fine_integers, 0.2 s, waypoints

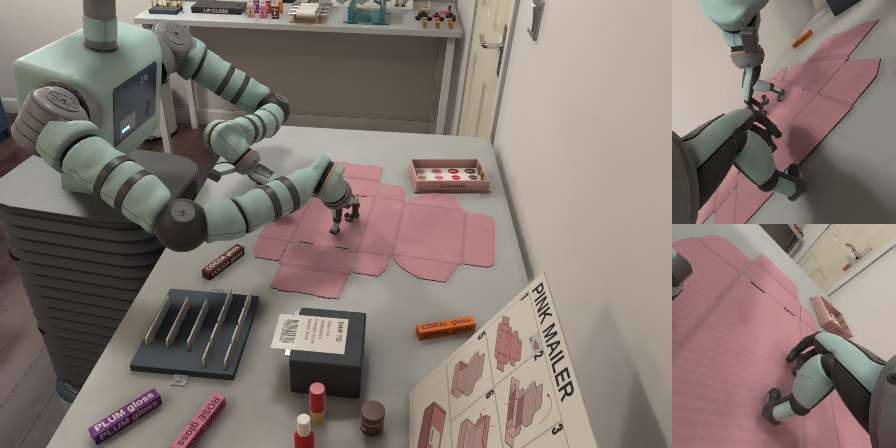R 590 -17 4, 0 0 -100, 40 92 0, 29, tips 13 11 91, 13 67 91, 5 37 62. L 430 -1 15, 17 -2 -99, -98 12 -17, 29, tips 13 -11 90, 13 -67 92, 5 -37 63. Base. Camera 771 -1044 726, -16 81 -56, 98 20 1
58989,-1672,352,-6455,-30734,51,2873,1280,1071,9060,1307,6704,9131,548,3703,6210,42955,-93,1496,-20064,22570,-1946,2860,1335,-1097,9045,1292,-6750,9155,491,-3686,6258,0,0,0

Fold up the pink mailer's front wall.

58946,-1707,-237,-6467,-30749,59,2853,1276,1089,9080,1309,6733,9134,549,3700,6286,42913,-143,1200,-20062,22570,-1952,2902,1328,-1048,9006,1260,-6818,9126,573,-3686,6206,0,-10,1
